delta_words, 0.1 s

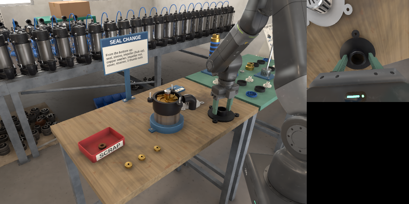R 304 505 837, 0 100 0, 91 0 41, 66. Camera 534, 0 49 87, 100 1 0

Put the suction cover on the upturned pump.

R down 3 tipaway 0
